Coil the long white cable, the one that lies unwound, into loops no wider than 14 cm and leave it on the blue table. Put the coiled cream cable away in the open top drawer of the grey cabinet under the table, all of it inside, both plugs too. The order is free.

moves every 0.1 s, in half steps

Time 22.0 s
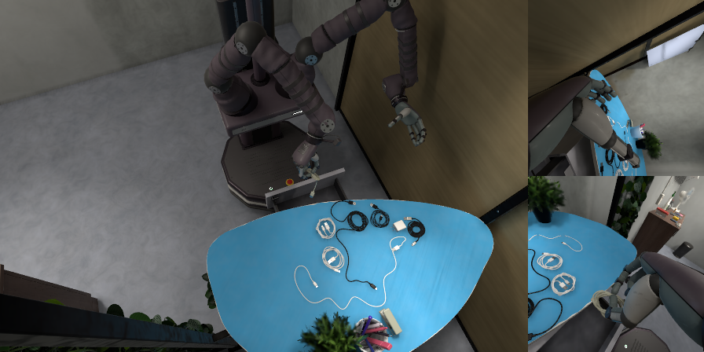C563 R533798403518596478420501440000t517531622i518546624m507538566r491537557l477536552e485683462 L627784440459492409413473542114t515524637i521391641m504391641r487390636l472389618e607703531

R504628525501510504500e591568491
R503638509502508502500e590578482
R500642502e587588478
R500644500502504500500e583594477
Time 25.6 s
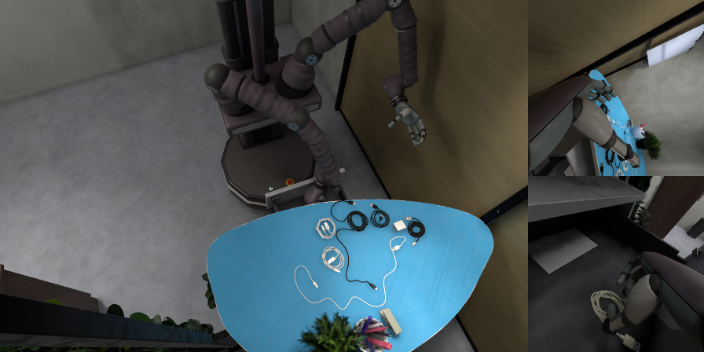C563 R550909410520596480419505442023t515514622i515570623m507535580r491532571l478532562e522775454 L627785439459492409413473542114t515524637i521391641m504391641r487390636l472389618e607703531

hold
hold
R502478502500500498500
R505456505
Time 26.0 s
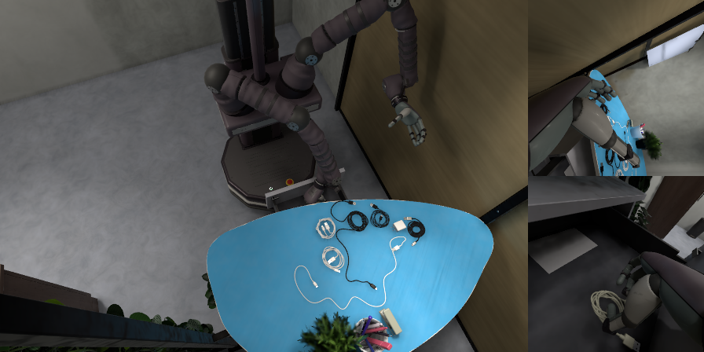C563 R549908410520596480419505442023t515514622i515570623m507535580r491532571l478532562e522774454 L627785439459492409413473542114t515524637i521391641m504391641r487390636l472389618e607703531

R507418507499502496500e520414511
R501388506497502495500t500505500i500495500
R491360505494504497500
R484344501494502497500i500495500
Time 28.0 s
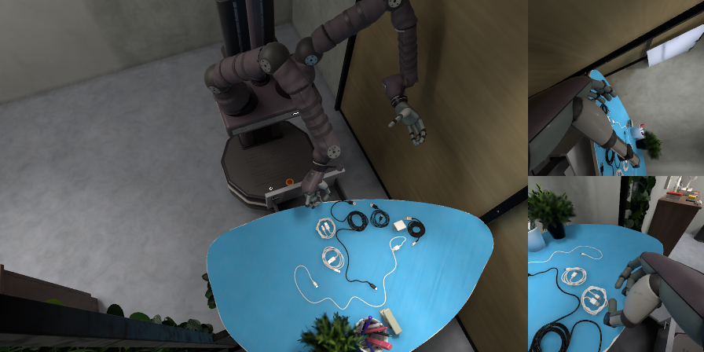C563 R543812375533585459418505443010t516523621i516561622m507535580r491532571l478532562e501699455 L627785439459492409413473541114t515524637i521391641m504391641r487390636l472389618e607703531

R486520338488502498500
R482534339488502498500e506584416
R478546340490502498500e504596415
R477550344490502498500
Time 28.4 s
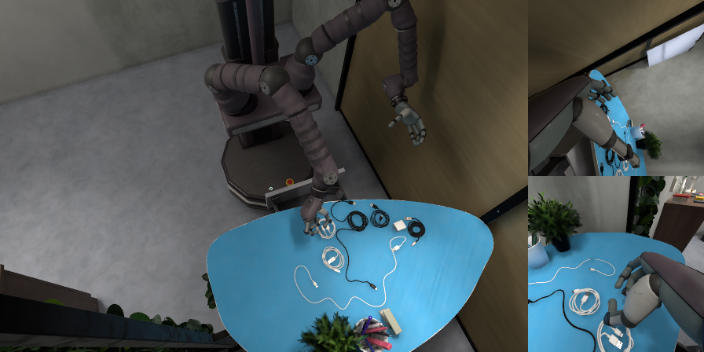C563 R541817348533582454417502444010t516523621i516561622m507535580r491532571l478532562e501711441 L627784439459492409413473541114t515524637i521391641m504391641r487390636l472389618e607703531

R476550350488500496500
R478548361489500494500
R479542379489498494500
R484536398491498494500
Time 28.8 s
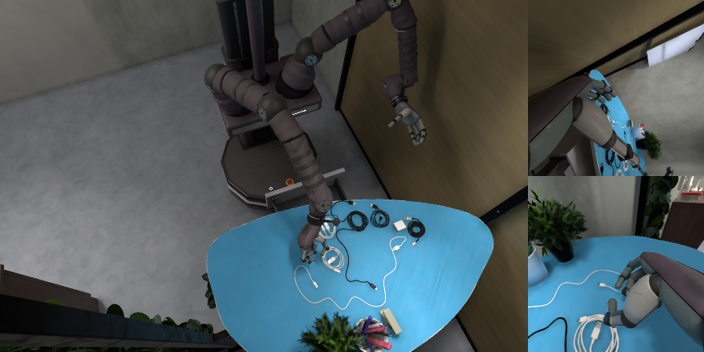C563 R537824325534579450417500444010t516523621i516561622m507535580r491532571l478532562e498727428 L627785439459492409413473541114t515524637i521391641m504391641r487390636l472389618e607703531

R488526423491498494500
R491520444
R493512466
hold
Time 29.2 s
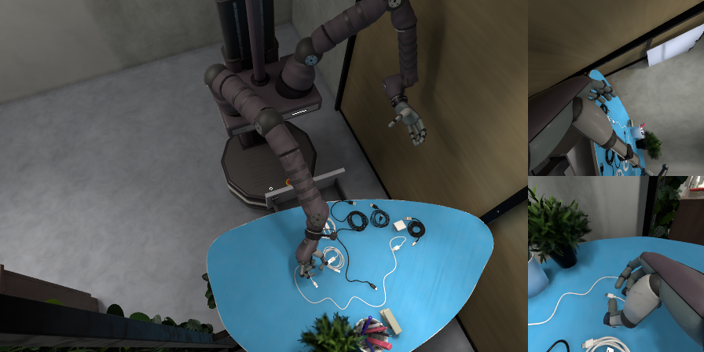C563 R536828314536577447417500444010t516523621i516561622m507535580r491532571l478532562e495737422 L627784439459492409413473542114t515524637i521391641m504391641r487390636l472389618e607703531

R497500495
hold
hold
R498514488504500503500
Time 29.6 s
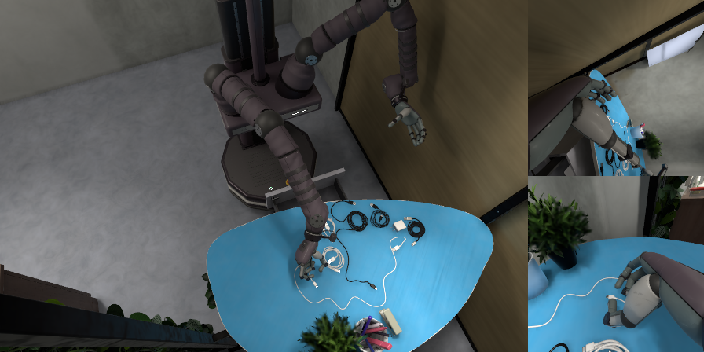C563 R536828313536577447417500444010t516523621i516561622m507535580r491532571l478532562e495738422 L627785439459492409413473542114t515524637i521391641m504391641r487390636l472389618e607703531

R500528474507500505500
R498544461511500508500
R499548457513500508500
R497546467511500508500
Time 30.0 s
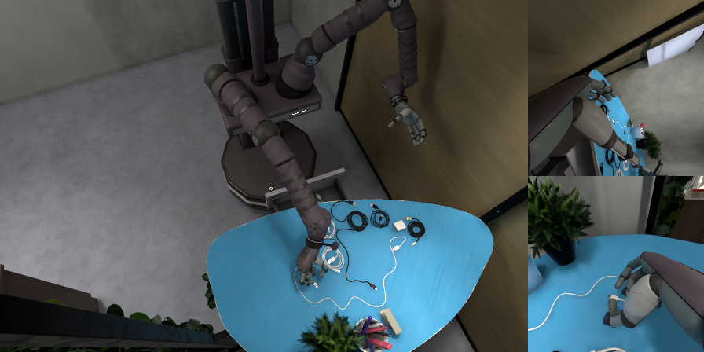C563 R536834308533581451417500444010t516523621i516561622m507535580r491532571l478532562e491751417 L627785439459492409413473542114t515524637i521391641m504391641r487390636l472389618e607703531

R495542481
R495534491
R496530499
R498520502
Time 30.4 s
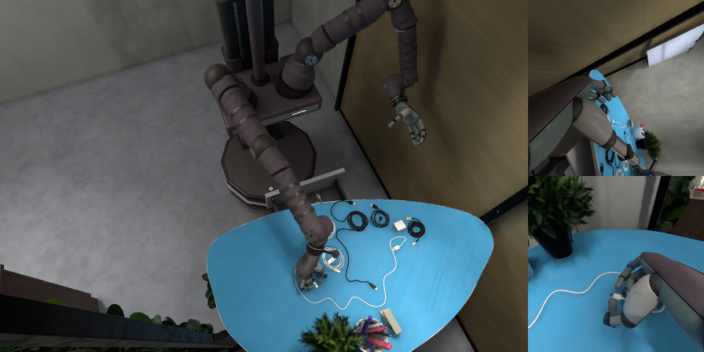C563 R536841305531583454417500444010t516523621i516561622m507535580r491532571l478532562e488766416 L627784439459492409413473542114t515524637i521391641m504391641r487390636l472389618e607703531

hold
hold
hold
hold
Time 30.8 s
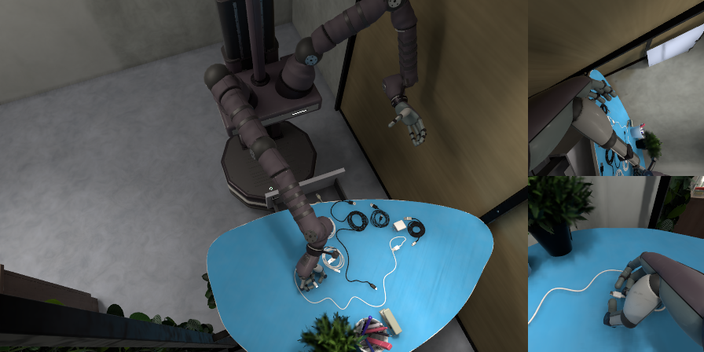C563 R536843305531583454417500444010t516523621i516561622m507535580r491532571l478532562e488768416 L627784439459492409413473542114t515524637i521391641m504391641r487390636l472389618e607703531

hold
R498500502
hold
R498502502
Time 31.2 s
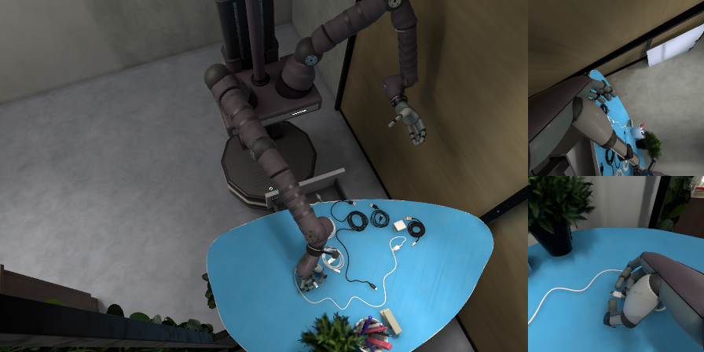C563 R536843305531583454417500444010t516523621i516561622m507535580r491532571l478532562e488769416 L627785439459492409413473542114t515524637i521391641m504391641r487390636l472389618e607703531

R498500500
R498500500
Rt500505500i500495500
R498502502
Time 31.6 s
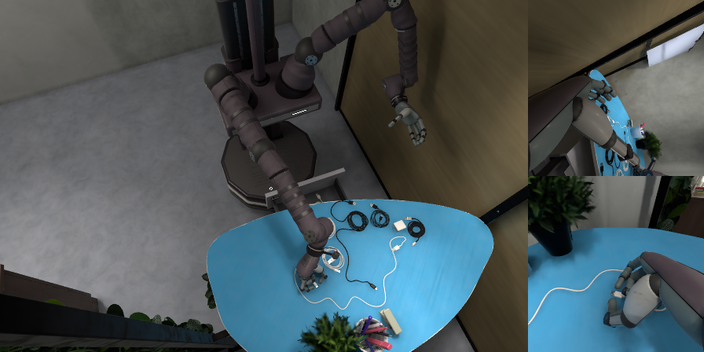C563 R536843305531583453417500444008t517524621i516560622m507535580r491532571l478532562e487773417 L627784440459492409413473542114t515524637i521391641m504391641r487390636l472389618e607703531

hold
Ri501495500
hold
Rt500502500i501496500
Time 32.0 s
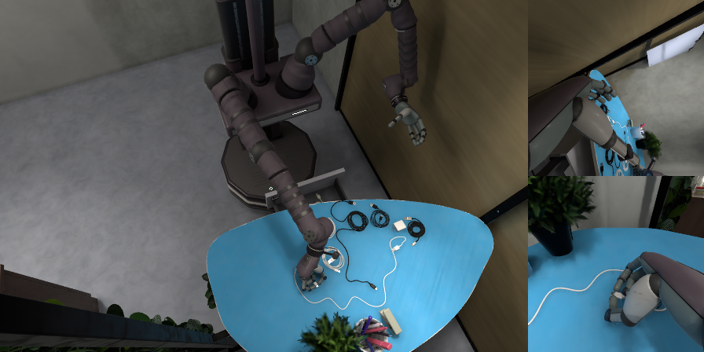C563 R536843305532583453418500443001t517528621i517553622m507535580r491532571l478532562e487775417 L627784440459492409413473542114t515524637i521391641m504391641r487390636l472389618e607703531

R495500503t500503500i500496500
Ri500496501
Rt500501500i500498499m500500499r500500499
R495502503t500507497i501493495m500500497r500500496l500501498
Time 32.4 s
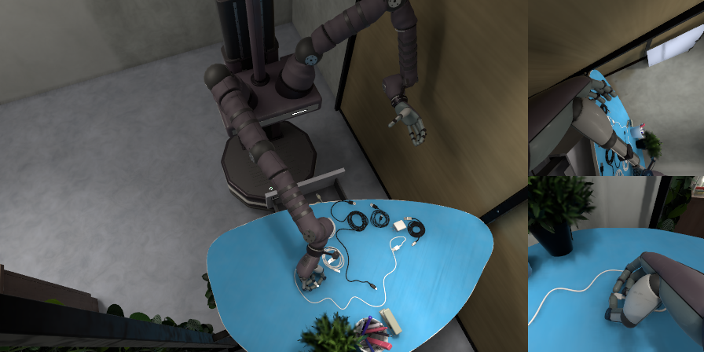C563 R536843305531583453417500444000t517529622i517551623m507535580r491532570l478532562e487775417 L627785439459492409413473542114t515524637i521391641m504391641r487390636l472389618e607703531

Rt501513494i503488491m500500496l500500497
Rt501514494i503487492m500500496r500500496l500501497
Rt501515494i501485491m500500496r500501496l500501497
Rt501514495i496487493m500500496l500501497
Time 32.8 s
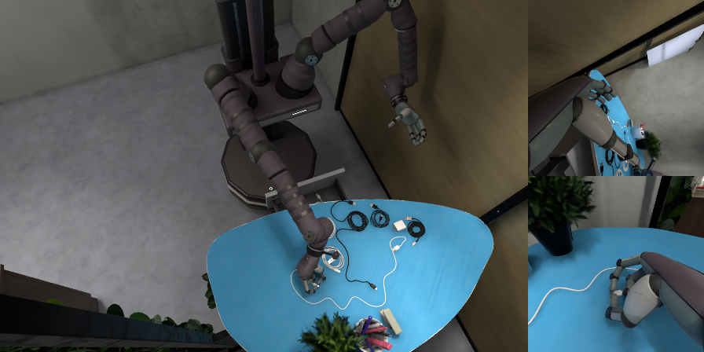C563 R536843305532583453418500443000t516532620i523550622m507535574r491533565l477533558e487775417 L627785439459492409413473542114t515524637i521391641m504391641r487390636l472389618e607703531

Rt503514495i497486492m500500496r500501497l500501497
R495506505m500500496r500501497l500501497
hold
Rm500501497r500501497l500501497
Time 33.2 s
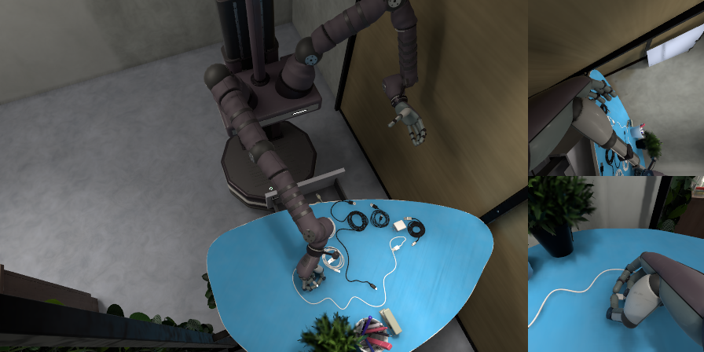C563 R536842305532583453418500443000t516531621i517550622m507535569r491534561l477534555e487775417 L627784440459492409413473542114t515524637i521391641m504391641r487390636l472389618e607703531

hold
Rm500501498r500501498l500501498
Rm500502498r500502498
R497502506 L498492502
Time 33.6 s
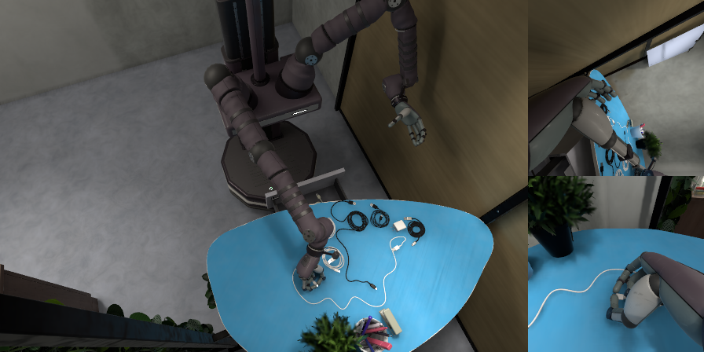C563 R536842305532583453418500443000t516531621i517550622m507537567r491536558l477535552e487775417 L627784439459492409413473542114t515524637i521391641m504391641r487390636l472389618e608703531

R497490506e498488502 L498480502e500484498
R497470506e500468500 L498462502e500464498
R495448503t502513495i502489494e502444500 L498444502e500448500
R496430501e505422497 L498434502e498438500
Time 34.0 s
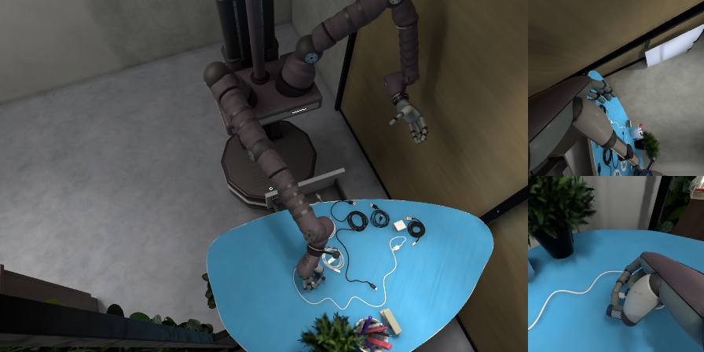C563 R536839305531583454417500444000t517535620i518546621m507538566r491537557l477535552e487771417 L627780439459492409413473542114t515524637i521391641m504391641r487390636l472389618e607698531

R497498504t501512495i502488493e493498503 L498500502e516500499
Rt501513494e496532501 Le506524499
Ri502487492
Rt502513494
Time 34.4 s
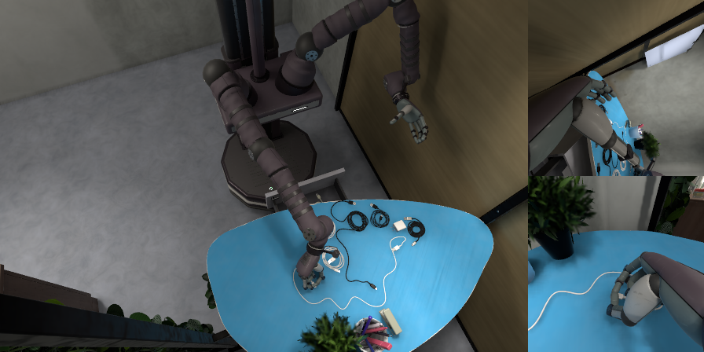C563 R536840305531583454418500443000t517536620i519545621m507538566r491537557l477535552e486771417 L627780439459492409413473542114t515524637i521391641m504391641r487390636l472389618e608698531

R496496501t502514494
Rt502513494
R489490504500502500500t501509495i501492494m500499502r500499502l500500501e513456494 L498498502
R494474511500500500500t500498500i500504498m500499506r500497507l500498505
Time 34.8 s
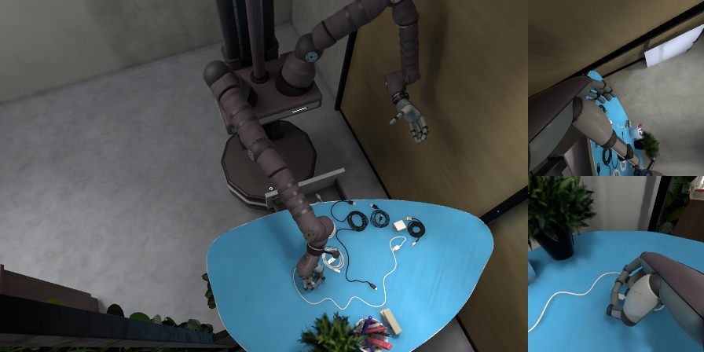C563 R535839305531583453417499444000t517536620i521545621m507537566r491537558l477535552e487770417 L627780440459492409413473542114t515524637i521391641m504391641r487390636l472389618e607698531

R499460518504494503500t499489502i497514501m500496510r500498507l500497507
R502456527509486508500t498486503i494517503m499499511r500496509l500498506
R493460527514480512500t499489501r500499506l500499506
R490466525518476513500t499496499i498504500m500501504r500499504l500499504
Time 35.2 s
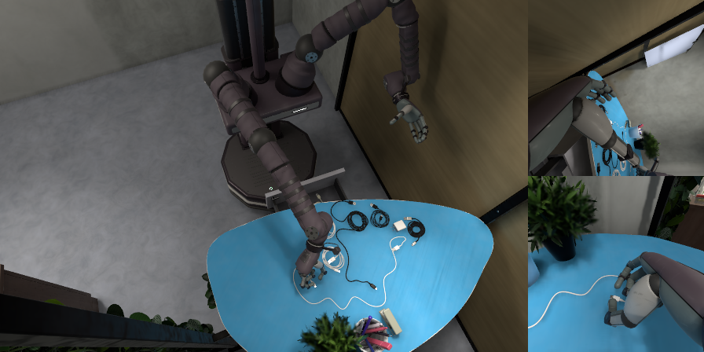C563 R535833308531585458420499440011t516523623i516562623m506535579r491532568l478532560e488752415 L627780440459492409413473542114t515524637i521391641m504391641r487390636l472389618e607698531

R489472520518476513500m500500501r500500502
R491480517516480513500i500499500
R492486511513486510500t500501500
R495492507507492505500
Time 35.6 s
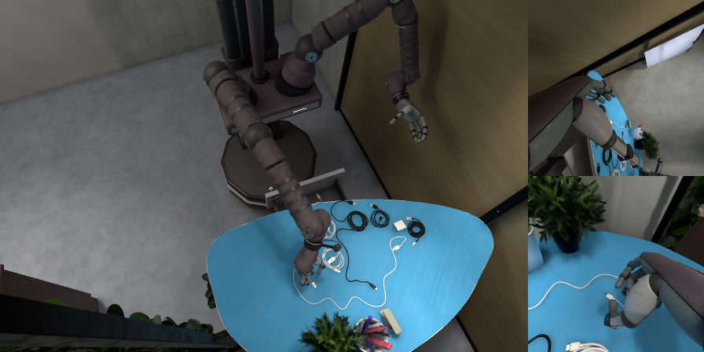C563 R534830311529591469428499431011t515522621i516562623m506535580r491532570l478532563e485745414 L627780440459492409413473542114t515524637i521391641m504391641r487390636l472389618e607698531

hold
hold
Ri500499500
hold
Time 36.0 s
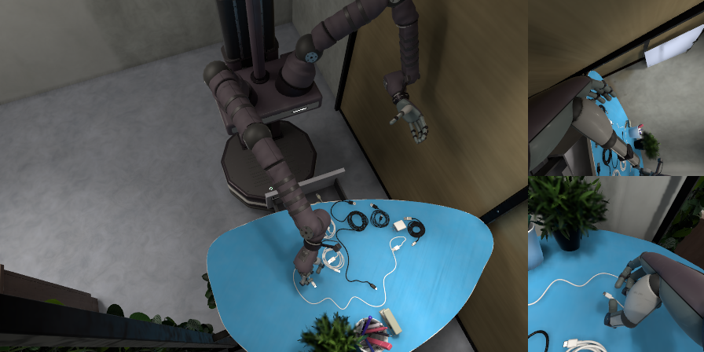C563 R534830311529591471429500430010t515523621i516561623m506535580r491532570l478532563e485744414 L627780440459492409413473542114t515524637i521391641m504391641r487390636l472389618e607698531

hold
R496496501 L498502502
Re498506500 L498508502e502510498
Re498508500 L498516502e502518498
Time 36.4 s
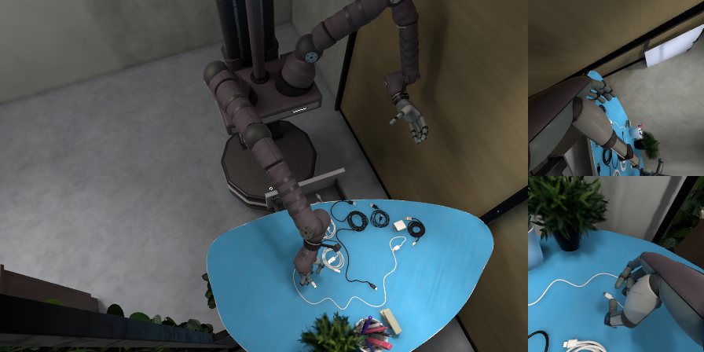C563 R534830311529591471429500430010t515523621i516561623m506535580r491532570l478532563e484744414 L627781440459492409413473542114t515524637i521391641m504391641r487390636l472389618e607699531

R498496502e498510502 L498522502e500528498
Re498512502 L498530502e500534500
Re498514502 L498536502e500542500
Re495516503 L496544501e500548500
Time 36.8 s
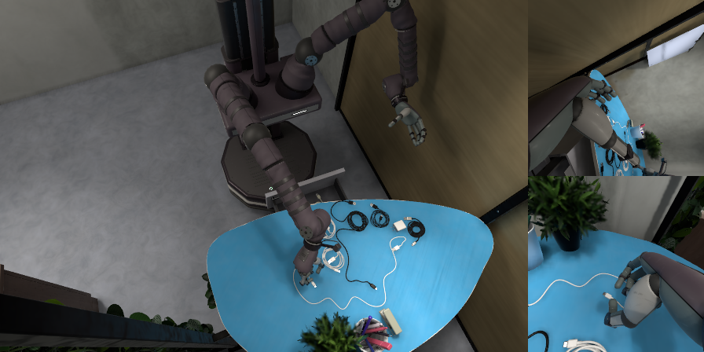C563 R534830311529591471429500430010t515523621i516561623m506535580r491532570l478532563e484745414 L627785440459492409413473542114t515524637i521391641m504391641r487390636l472389618e607704531

Re495520503 L496548499e500552500
Re493522503 L498552500e500556498
Re493524503 L498552502e500556498
Re493524503 L498552502e500556498
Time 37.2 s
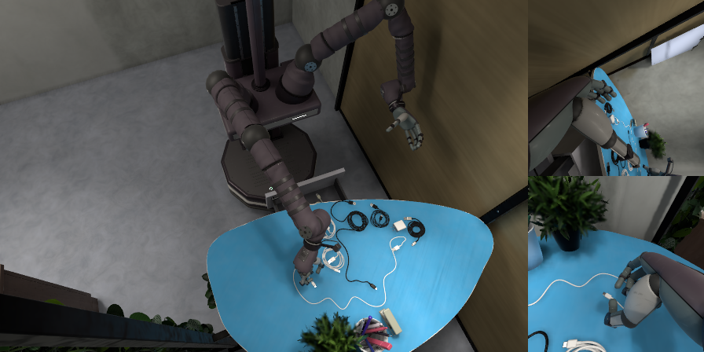C563 R534830311529591471429500430010t515523621i516561623m506535580r491532570l478532563e483748414 L627794440459492409413473542114t515524637i521391641m504391641r487390636l472389618e607712531

Re495526505 L498550502e500554500
R498498502e495526505 L498548502e500552500
Re495526503 L498544502e500548500
Re495524503 L498538502e502542498
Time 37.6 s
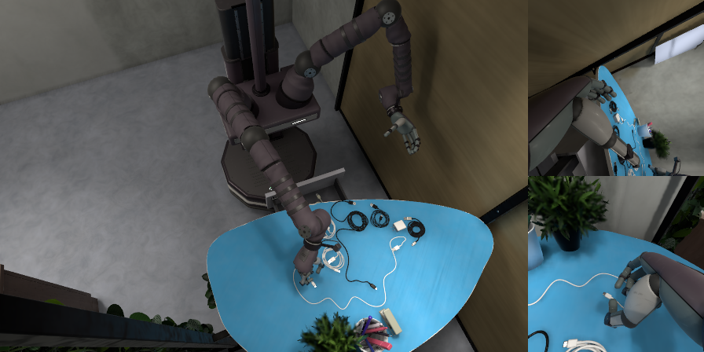C563 R534830311528591471429500430010t515523621i516561623m506535580r491532570l478532563e482751415 L627802440459492409413473542114t515524637i521391641m504391641r487390636l472389618e607721531

Re498522502 L498532500e502536498
R498500502 L498524500e502528498
L498516500e502520500
hold
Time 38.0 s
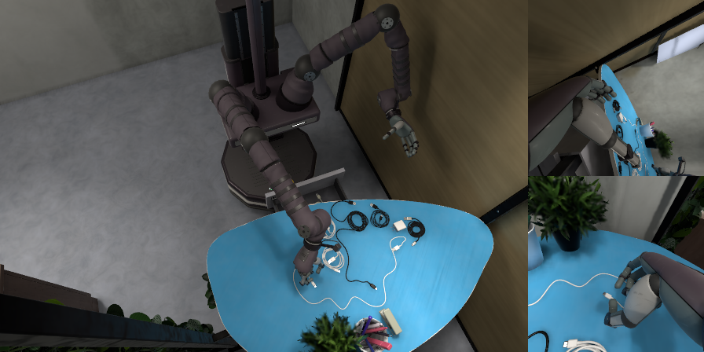C563 R534830311529591471429500430010t515523621i516561623m506535580r491532570l478532563e481753416 L627807439459492409413473542114t515524637i521391641m504391641r487390636l472389618e607725531

hold
hold
hold
R497514491500502500500
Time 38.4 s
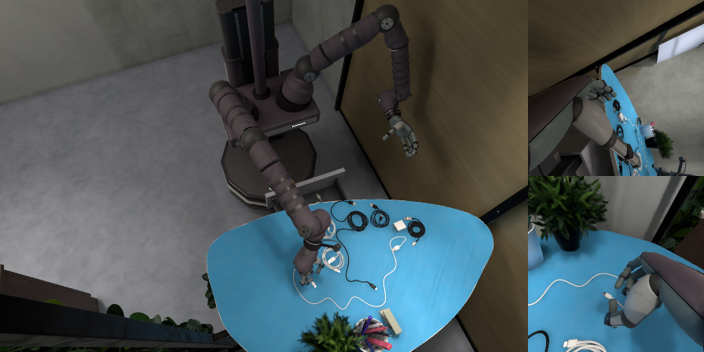C563 R534830311529591471429500430010t515523621i516561623m506535580r491532570l478532563e481754416 L627807439459492409413473542114t515524637i521391641m504391641r487390636l472389618e607726531

R497530483502504502500
R498544475 L498498502
R498546473502504502500
R499542482
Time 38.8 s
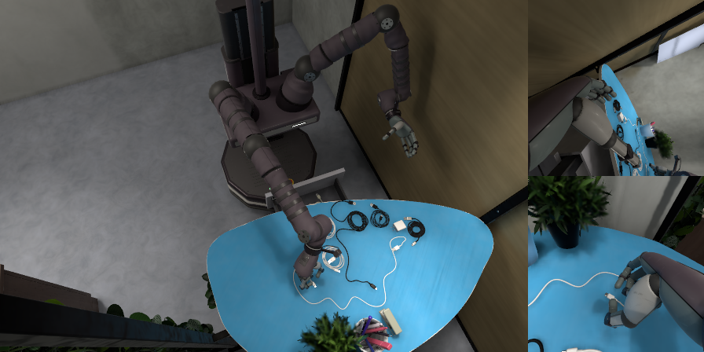C563 R534836308527592472428500431010t515523621i516561623m506535580r491532570l478532563e483764414 L627807439459492409413473542114t515524637i521391641m504391641r487390636l472389618e607726531

R498538489
R497532495500502500500
R498528500
hold
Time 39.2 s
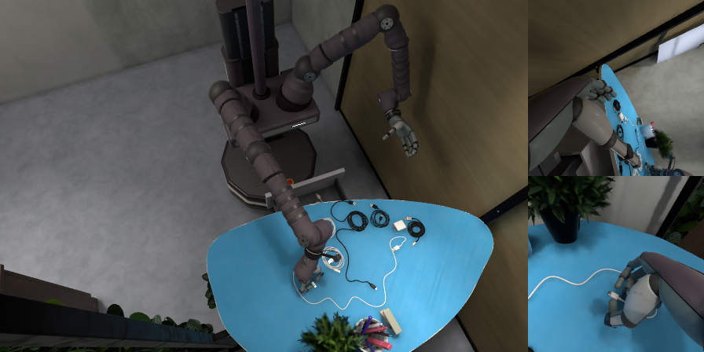C563 R534842306526592472427500432010t515523621i516561623m506535580r491532570l478532563e484773413 L627807440459492409413473542114t515524637i521391641m504391641r487390636l472389618e607726531

R498510502
hold
hold
hold
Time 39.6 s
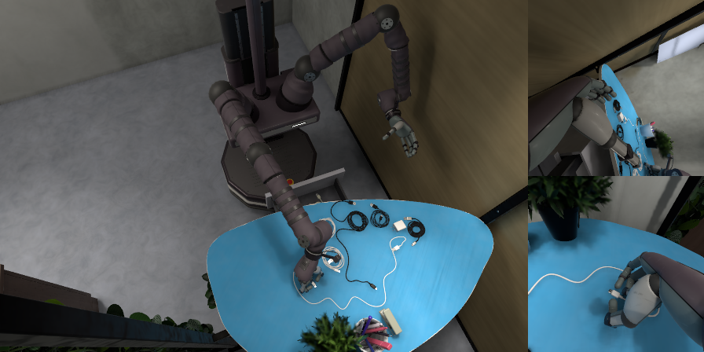C563 R534843306526592472427500432010t515523621i516561623m506535580r491532570l478532563e484774413 L627807440459492409413473542114t515524637i521391641m504391641r487390636l472389618e607726531

hold
hold
hold
R498500502
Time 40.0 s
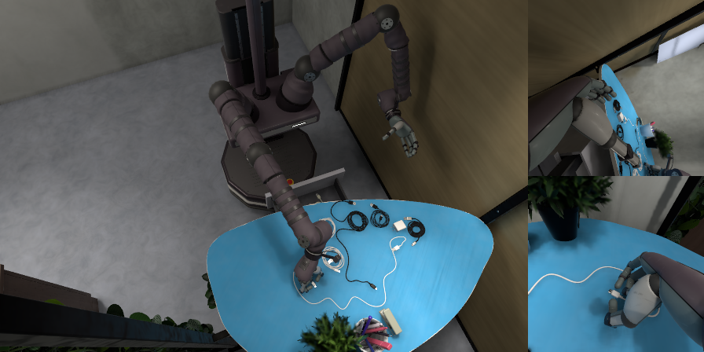C563 R534843306526592472427500432010t515523621i516561623m506535580r491532570l478532563e484774413 L627807440459492409413473542114t515524637i521391641m504391641r487390636l472389618e607726531

hold
R500502502
Rt501500500
R498504502t501504500i500495499
